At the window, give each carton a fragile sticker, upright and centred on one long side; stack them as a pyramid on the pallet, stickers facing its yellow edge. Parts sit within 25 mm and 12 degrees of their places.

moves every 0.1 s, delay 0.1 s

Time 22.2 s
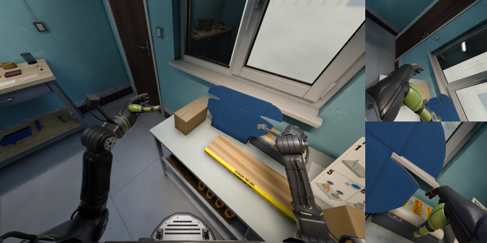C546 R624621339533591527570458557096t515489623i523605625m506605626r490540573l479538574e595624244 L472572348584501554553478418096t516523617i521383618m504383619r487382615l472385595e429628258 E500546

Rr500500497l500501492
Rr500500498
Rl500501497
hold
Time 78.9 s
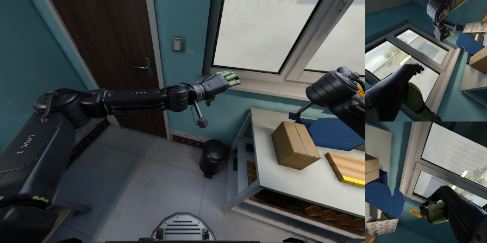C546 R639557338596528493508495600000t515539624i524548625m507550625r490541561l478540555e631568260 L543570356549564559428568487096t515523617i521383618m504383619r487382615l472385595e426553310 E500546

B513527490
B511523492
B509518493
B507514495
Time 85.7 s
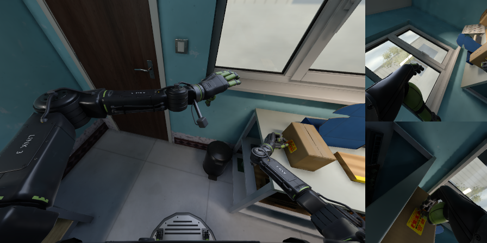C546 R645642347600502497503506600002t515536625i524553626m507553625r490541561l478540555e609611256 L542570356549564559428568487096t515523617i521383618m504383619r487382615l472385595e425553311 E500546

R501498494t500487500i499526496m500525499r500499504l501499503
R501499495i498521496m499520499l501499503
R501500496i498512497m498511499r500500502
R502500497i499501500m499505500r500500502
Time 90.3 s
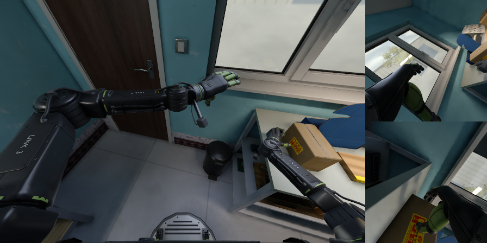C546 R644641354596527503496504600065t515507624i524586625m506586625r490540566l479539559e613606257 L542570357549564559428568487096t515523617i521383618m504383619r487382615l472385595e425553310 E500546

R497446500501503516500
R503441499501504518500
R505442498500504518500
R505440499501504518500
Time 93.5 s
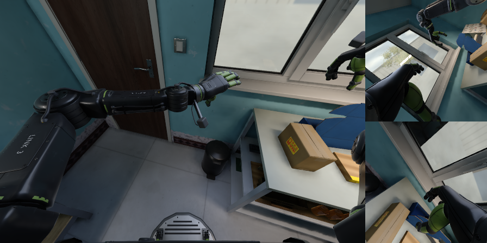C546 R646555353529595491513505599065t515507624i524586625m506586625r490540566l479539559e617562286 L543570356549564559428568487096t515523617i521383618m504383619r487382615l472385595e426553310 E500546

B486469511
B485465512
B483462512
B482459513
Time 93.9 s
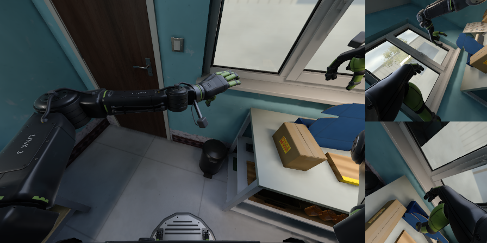C546 R646555353529595491513505599065t515507624i524586625m506586625r490540566l479539559e619562285 L543570356549564559428568487096t515523617i521383618m504383619r487382615l472385595e428553309 E500546

B480456515
R499498498 B480453516
B479451516
B478449517
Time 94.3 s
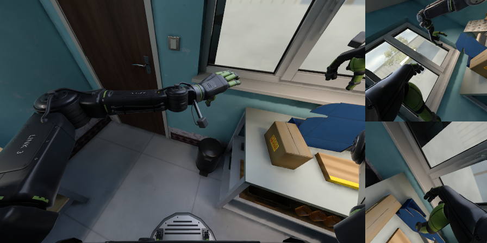C546 R646555353529595491513505599065t515507624i524586625m506586625r490540566l479539559e620562286 L542570356549564559428568487096t515523617i521383618m504383619r487382615l472385595e428553309 E500546

B476446518
B476444519
B475442519
B474442520
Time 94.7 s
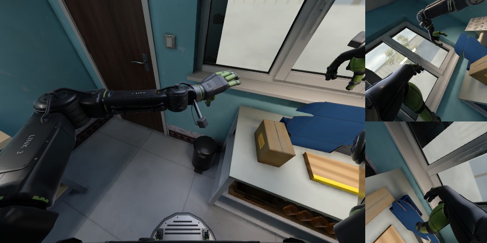C546 R646555353529595491513505599065t515507624i524586625m506586625r490540566l479539559e620562285 L542570356549564559428568487096t515523617i521383618m504383619r487382615l472385595e428553308 E500546

B474440520
B474439520
B473437521
B472437521
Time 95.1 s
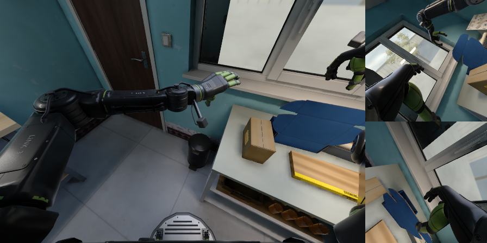C546 R645555353529595491513505599065t515507624i524586625m506586625r490540566l479539559e620562286 L542570356549564559428568487096t515523617i521383618m504383619r487382615l472385595e428553308 E500546

B472436521
B473436521
B473437522
B473437522
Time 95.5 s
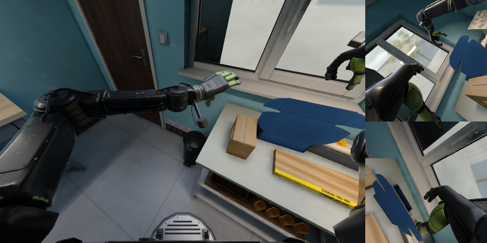C546 R645555353528595492513505599065t515507624i524586625m506586625r490540566l479539559e617562286 L542570356549564559428568487096t515523617i521383618m504383619r487382615l472385595e425553311 E500546

B473437521
B473438520
B474440520
B474441520
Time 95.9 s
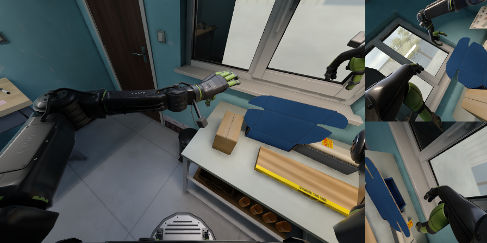C546 R645555353529595491513505599065t515507624i524586625m506586625r490540566l479539559e617562286 L542570357549564559428568487096t515523617i521383618m504383619r487382615l472385595e425553310 E500546

B475442519
B475444519
B477446518
B478448517
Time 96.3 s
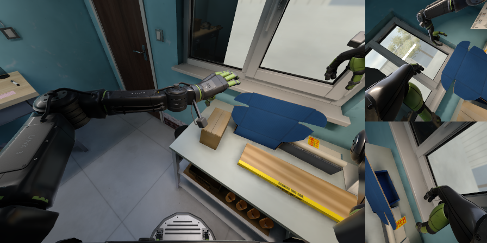C546 R645555353529595491513505599065t515507624i524586625m506586625r490540566l479539559e617562286 L542570357549564559428568487096t515523617i521383618m504383619r487382615l472385595e425553310 E500546

B478451516
B479453516
B481456515
B482458514
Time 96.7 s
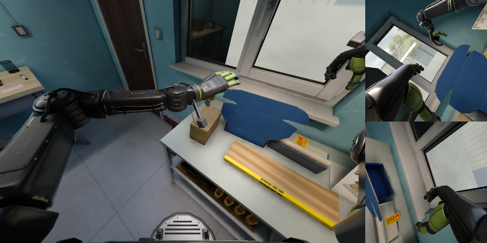C546 R645555353529595491513505599065t515507624i524586625m506586625r490540566l479539559e619562286 L542570357549564559428568487096t515523617i521383618m504383619r487382615l472385595e427553309 E500546

B483462513
B484464512
B486468511
B487472509
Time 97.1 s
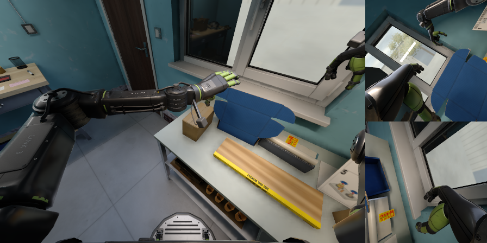C546 R645555353529595491513505599065t515507624i524586625m506586625r490540566l479539559e618562286 L542570357549564559428568487096t515523617i521383618m504383619r487382615l472385595e426553309 E500546

B489475508
B491479507
B492482506
B493486505
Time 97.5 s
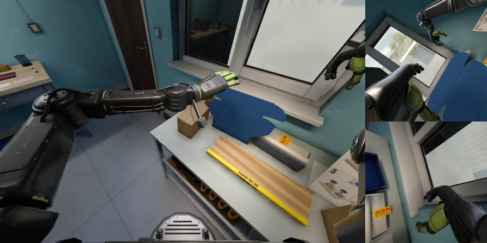C546 R645555354528595491513505599065t515507624i524586625m506586625r490540566l479539559e616562287 L542570357549564559428568487096t515523617i521383618m504383619r487382615l472385595e424553311 E500546

B495490504
B498494502
hold
hold
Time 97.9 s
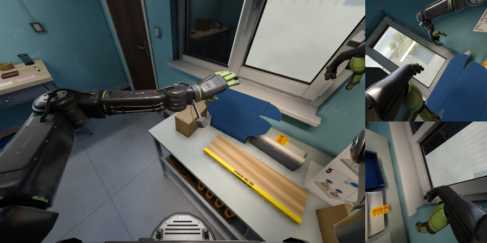C546 R645555353528595492513505599065t515507624i524586625m506586625r490540566l479539559e616562287 L542570357549564559428568487096t515523617i521383618m504383619r487382615l472385595e424553311 E500546

hold
hold
hold
hold
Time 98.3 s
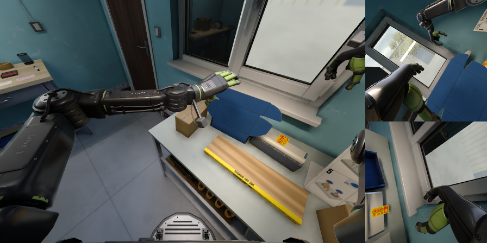C546 R645555353529595491513505599065t515507624i524586625m506586625r490540566l479539559e617562286 L542570356549564559428568487096t515523617i521383618m504383619r487382615l472385595e425553310 E500546

hold
hold
hold
R499504499500502502500t500504500i500498500m500499500
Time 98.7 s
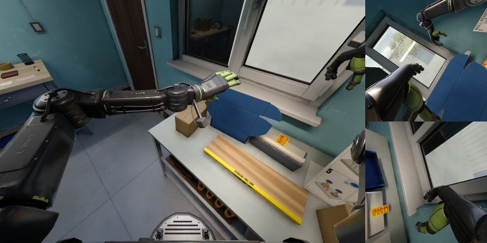C546 R645555353529595491513505599065t515507624i524586625m506586625r490540566l479539559e617562286 L542570356549564559428568487096t515523617i521383618m504383619r487382615l472385595e425553310 E500546

R500512498500505504500t500506500i500497500m500498500r500501498l500500499
R500524498500508507500t500503500i500499500m500499500r500500501l500499500
R501532499501511510500t500505500i500497500m500497500r500500499l500500499
R501537499501513512500t500502500i500499500m500499500r500500501l500500501
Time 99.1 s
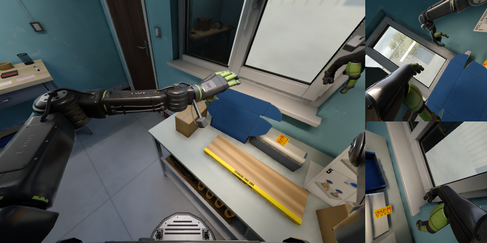C546 R645561353522597490519506598058t515511624i524584625m506585625r490540565l479539559e617565285 L542570356549564559428568487096t515523617i521383618m504383619r487382615l472385595e425553310 E500546

R501538498500513512500t500505500i500497500m500498500r500500499l500500499
R500538498500513512500t500501500r500500501l500500501
R500538499500513512500t500499500i500499500m500498500
R500539499500514512500
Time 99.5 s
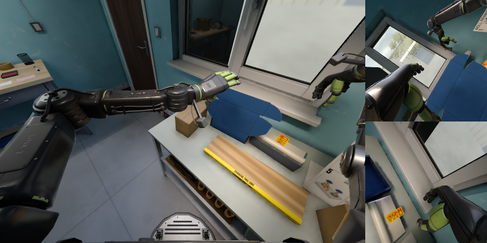C546 R645577353503599488536510593052t515515624i524581625m506583625r490540565l478539559e617575282 L542570356549564559428568487096t515523617i521383618m504383619r487382615l472385595e425553310 E500546

R500539498501514511500
R501539498501513511500
R501539498500513512500
R500538498500513512500
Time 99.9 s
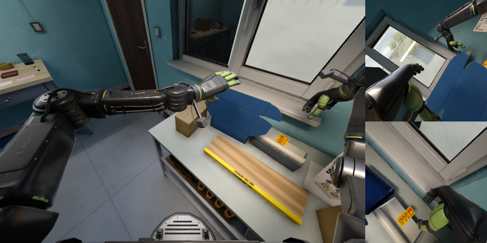C546 R646595353483598490552517584053t515513624i524581625m506582625r490540566l478539560e616584279 L542570356549564559428568487096t515523617i521383618m504383619r487382615l472385595e425553310 E500546

R500538498501513511500
R500538498501513511500
R500539498500513512500
R500538498500513512500
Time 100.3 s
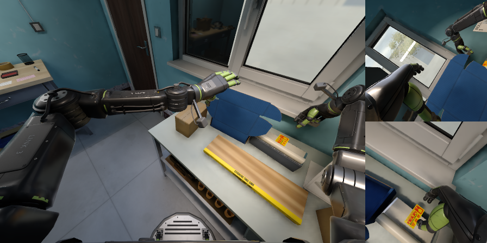C546 R645614353462592497564529571053t515513624i524581625m506582625r490540566l478539560e613593276 L542570356549564559428568487096t515523617i521383618m504383619r487382615l472385595e425553310 E500546

R500536498500513511500
R500527498500510508500
R499517498500506505500
R499506498
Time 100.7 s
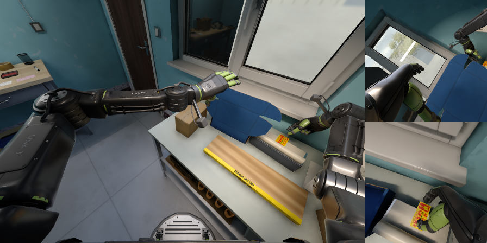C546 R645627353449586504570538561053t515513624i524581625m506582625r490540566l478539560e611596275 L542570356549564559428568487096t515523617i521383618m504383619r487382615l472385595e425553310 E500546

R499500499
hold
hold
R500506499
R501514500
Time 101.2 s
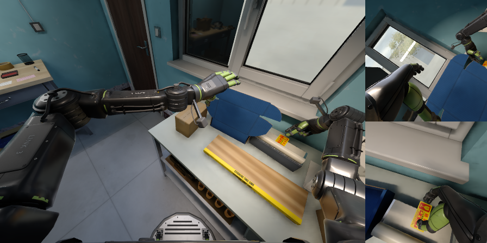C546 R645629353448585505570539559053t515513624i524581625m506582625r490540566l478539560e610597275 L542570356549564559428568487096t515523617i521383618m504383619r487382615l472385595e425553310 E500546

R500519500
R500520499
R497516496
R493510494
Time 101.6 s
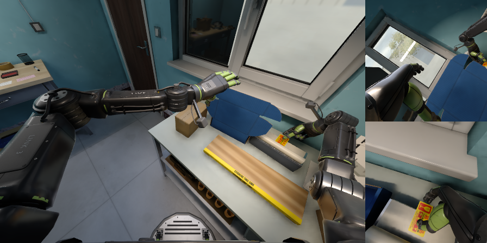C546 R646637354448585505570539560053t515513624i524581625m506582625r490540566l478539560e609598275 L542570356549564559428568487096t515523617i521383618m504383619r487382615l472385595e425553310 E500546

R491504493501501500500
R491500492
R494498495
hold
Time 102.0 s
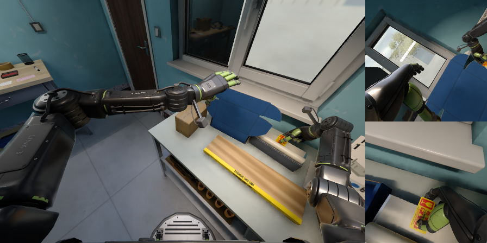C546 R643640351448585506571539559053t515513624i524581625m506582625r490540566l478539560e608603271 L542570356549564559428568487096t515523617i521383618m504383619r487382615l472385595e425553310 E500546

hold
hold
Rt500505500i500495500m500495500
R500497499500500499500
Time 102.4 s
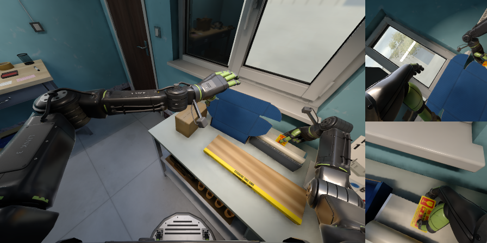C546 R643640351448585506570539559054t515513624i524581625m506582625r490540566l478539560e608603271 L542570356549564559428568487096t515523617i521383618m504383619r487382615l472385595e425553310 E500546

R500495499501500498500i500495500m500495500
R500494500502500498500t500504500i500495500m500495500
R500495500502500498500i500495500m500495500
R500495500t500503500i500495500m500495500
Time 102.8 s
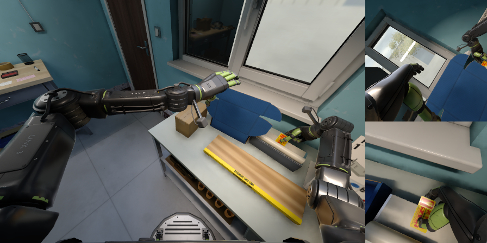C546 R643639351450586507571537560042t515518624i524575625m506575625r490540566l478539560e608603271 L542570356549564559428568487096t515523617i521383618m504383619r487382615l472385595e425553310 E500546

R501495500502500498500t500503500i500495500m500495500
R501494501502500498500t500503500i500495500m500495500
R501495500502500498500t500504500i500495500m500495500
R501495500502500498500i500495500m500495500
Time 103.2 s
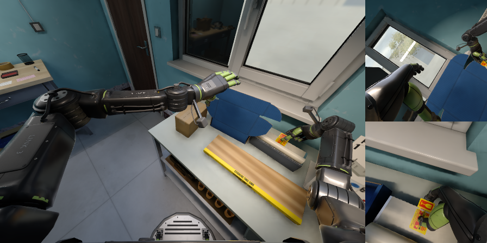C546 R644638352452587509572534561032t515522624i524569625m506569625r490540566l478539560e608604270 L542570356549564559428568487096t515523617i521383618m504383619r487382615l472385595e425553310 E500546

R501495500502500498500t500504500i500495500m500495500
R501495501502500498500t500504500i500495500m500495500
R501495501502500497500t500504500i500495500m500495500
R501495501502500497500t500504500i500495500m500495500
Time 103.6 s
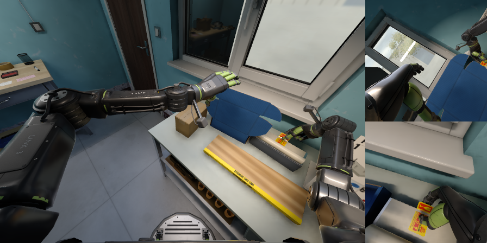C546 R645636353455589511573529562020t516527624i524562625m506562625r490540566l478539560e608604269 L542570356549564559428568487096t515523617i521383618m504383619r487382615l472385595e425553310 E500546

R501496501502500498500t499504500i500495500m500495500
R501496500502500498500t499504500i500495500m500495500
R500497500t500504500i500495500m500495500
R500497500501500499500t500504500i500494500m500495500
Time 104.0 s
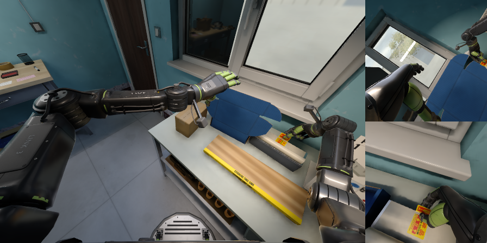C546 R646635354458590514574525562010t515531624i524556626m506556625r490540566l478539560e608604269 L542570356549564559428568487096t515523617i521383618m504383619r487382615l472385595e425553310 E500546

Rt500504500m500496500
R499498499t500505500
Rt500505500
Rt500505500
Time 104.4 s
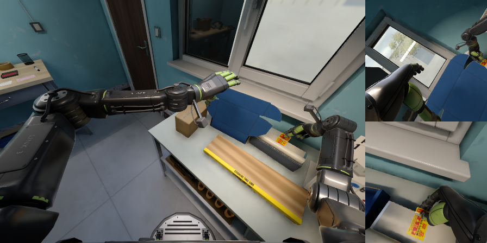C546 R647635354458590514574524562000t515536624i524551626m506551626r490540566l478539560e608605269 L542570356549564559428568487096t515523617i521383618m504383619r487382615l472385595e425553310 E500546

R498498498t500501499i499498499m500499499
R495494496t500503499i499496499m500497499r500500498l501500498
R492490493r500500497
R489488490t501504499r500500497l500500497
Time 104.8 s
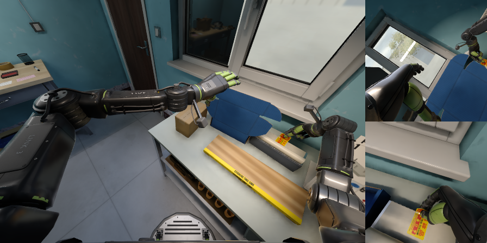C546 R646634353459590514574524562000t515537624i524550626m506550625r490540565l479539559e608606267 L542570356549564559428568487096t515523617i521383618m504383619r487382615l472385595e425553310 E500546

R488485489t501505499r500500497
R488478490r500501498l500501498
R489469492
R489462498500498497500r500501499
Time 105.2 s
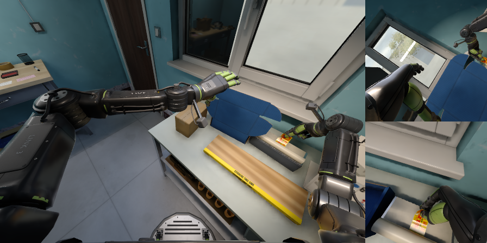C546 R641628350459590515574524562000t515537625i524549625m506550625r490540562l478540556e608607265 L542570356549564559428568487096t515523617i521383618m504383619r487382615l472385595e425553310 E500546

R488458506500497494500
R485462516500495490500
R483468525501493486500
R482473530502492484500
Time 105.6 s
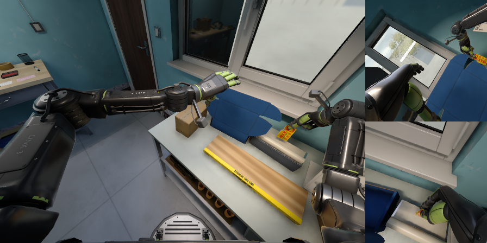C546 R637612352466593513574518565000t515537625i524549625m506550626r490541561l479540555e610603269 L542570357549564559428568487096t515523617i521383618m504383619r487382615l472385595e425553311 E500546

R481474531502492484500
R481475530501492484500
R482476529501492484500
R482476529502492484500
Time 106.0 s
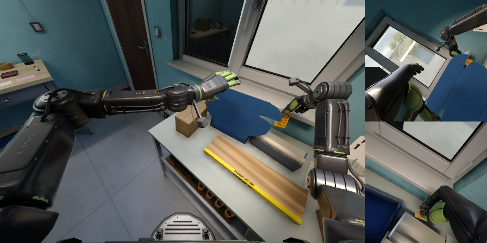C546 R630601367490599512566498575000t515537625i524549625m506550626r490541561l479540555e607595281 L542570356549564559428568487096t515523617i521383618m504383619r487382615l472385595e425553310 E500546

R481476530502492483500
R481476530502492483500
R482476529502492484500
R482477528502492485500
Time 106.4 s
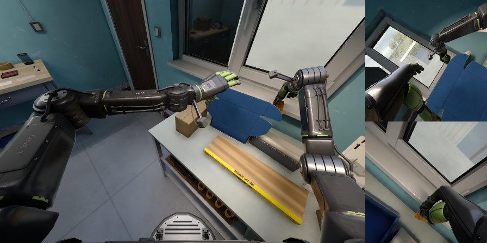C546 R623591380513598513554481582000t515537625i524549625m506550626r490541561l479540555e602588290 L542570356549564559428568487096t515523617i521383618m504383619r487382615l472385595e425553310 E500546

R483479526502492485500
R486483520501494488500
R491488513501497492500
R495493505501498496500
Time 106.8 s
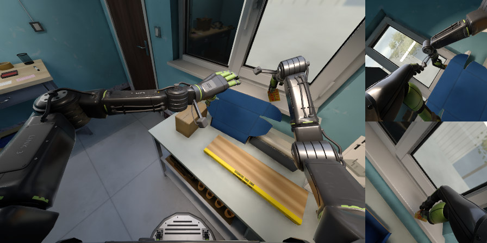C546 R618583391530594517542471586000t515537625i524549625m506550626r490541561l479540555e598583296 L542570356549564559428568487096t515523617i521383618m504383619r487382615l472385595e426553310 E500546

R498497500501499499500
hold
hold
B499500499
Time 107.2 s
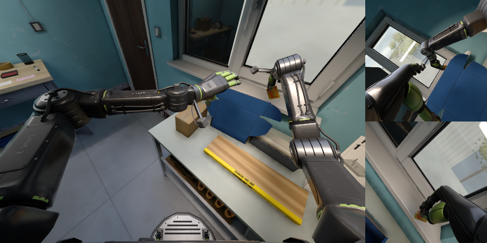C546 R617583392532593518540470587000t515537625i524549625m506550626r490541561l479540555e598583296 L542570356549564559428568487096t515523617i521383618m504383619r487382615l472385595e426553310 E500546

B495503493
B486509482
B474516468
L497496493 B464522457
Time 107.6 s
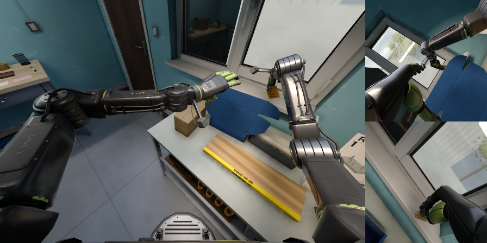C546 R617584391532593517540470587000t515537625i524549625m506550626r490541561l479540555e597583294 L542571356549564559428568486096t515523617i521383618m504383619r487382615l472385595e425553308 E500546

B457527447
B451531439
B447533434
B445535431
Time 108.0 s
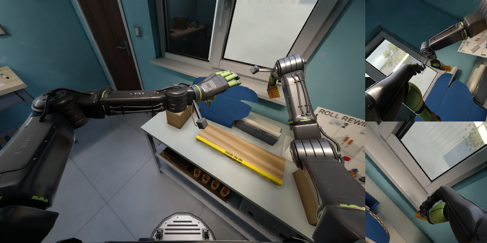C546 R617582391532593518540470586000t515537625i524549625m506550626r490541561l479540555e598583296 L542570355549563560428568487096t515523617i521383618m504383619r487382615l472385595e424553310 E500546

B446535431
B449534434
B453531440
B459526448
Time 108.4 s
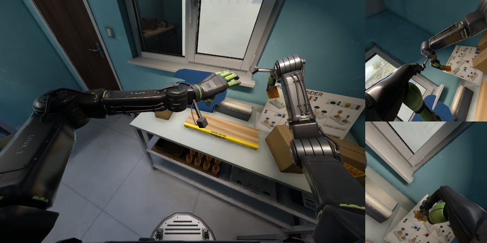C546 R617582392532593518540470586000t515537625i524549625m506550626r490541561l479540555e597583293 L542570357549563560428568487096t515523617i521383618m504383619r487382615l472385595e426553310 E500546

B466521458
B475515469
B486508482
hold
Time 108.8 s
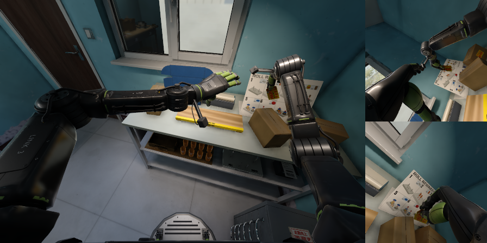C546 R618582393532593518540470586000t515537625i524549625m506550626r490541561l479540555e598583298 L543570357549563560428568487096t515523617i521383618m504383619r487382615l472385595e426553312 E500546

hold
hold
hold
hold
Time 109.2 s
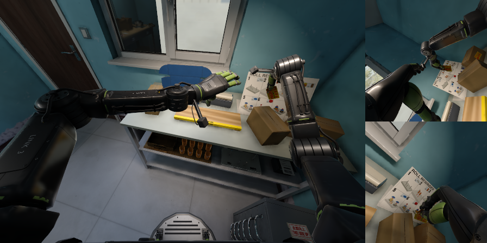C546 R617583392532593517540470587000t515537625i524549625m506550626r490541561l479540555e597583296 L543571357549564559428568486096t515523617i521383618m504383619r487382615l472385595e426553310 E500546

hold
hold
hold
hold
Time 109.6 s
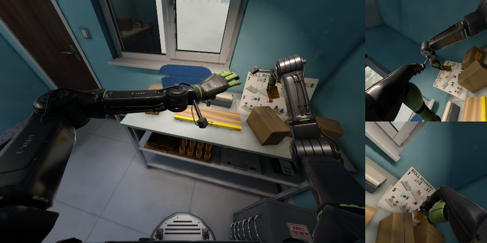C546 R617582392532593518540470586000t515537625i524549625m506550626r490541561l479540555e598583297 L542570356549563560428568487096t515523617i521383618m504383619r487382615l472385595e426553311 E500546

hold
R493502491499500498500
R487507482497499496500
R479515472495499493500
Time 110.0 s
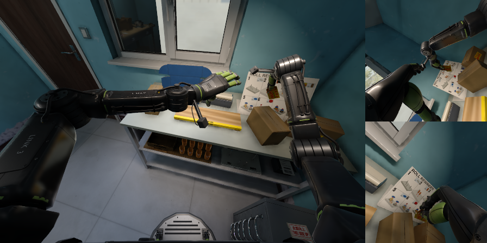C546 R616584390534593517539470587000t515537625i524549625m506550626r490541561l479540555e598586294 L542570356549564559428568487096t515523617i521383618m504383619r487382615l472385595e426553310 E500546

R473521464494499491500
R469526461493499490500
R468528462492499489500
R467530463491499488500
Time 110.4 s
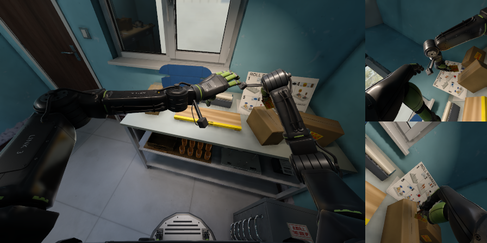C546 R605593375546589510534473590000t515537625i524549625m506550626r490541561l479540555e600596287 L542570356549564559428568487096t515523617i521383618m504383619r487382615l472385595e426553310 E500546

R467533466491500487500
R467536472491502485500
R468539479490503484500
R474541489490503484500
